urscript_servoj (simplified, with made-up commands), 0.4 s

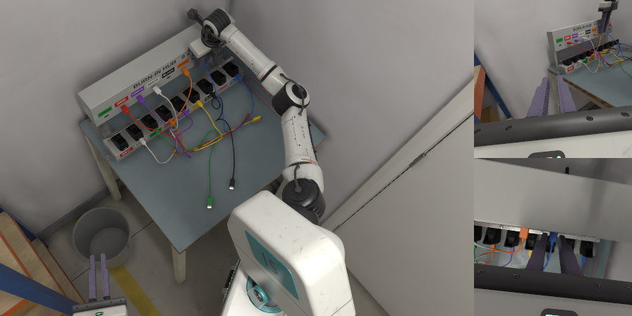R joints 61 69 -40 56 -113 90 9, 484 -670 958, 18 -11 -98, -49 -87 0, 24. L joints 43 57 -71 113 151 -4 85, 496 43 966, 51 -84 -17, -86 -51 -3, 16. Torso joints 377. Base. Camera 185 185 2254, 5 -40 -91, -93 -35 10
right: servoj([1.0667, 1.2005, -0.7056, 0.9740, -1.9807, 1.5769, 0.1601])
right: rq_move(208)
left: servoj([0.7544, 0.9952, -1.2432, 1.9807, 2.6433, -0.0644, 1.4833])
left: rq_move(222)
set_torso([0.377])
set_base([0.000, 0.000, 0.0000])

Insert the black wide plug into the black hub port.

right: servoj([1.0012, 1.3136, -0.6788, 1.1597, -1.8664, 1.6216, 0.1230])
set_base([0.000, 0.000, 0.0003])
